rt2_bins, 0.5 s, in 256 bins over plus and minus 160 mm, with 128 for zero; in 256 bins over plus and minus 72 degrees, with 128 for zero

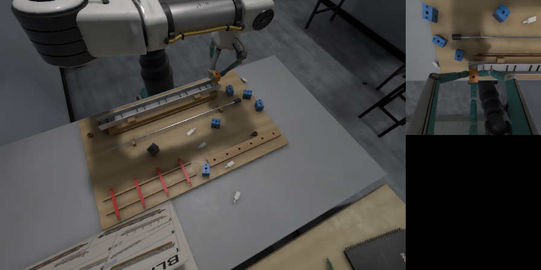R 365 137 100, -17 -2 -99, -48 -87 10, 22, tips 0 -17 199, 15 9 199, -15 9 199. Base. Camera 819 -148 607, -43 23 -87, 43 90 3

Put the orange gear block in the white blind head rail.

0 129 127 126 127 128 128 245 128 128 128 128 128 128 128 128 128 128 128 128
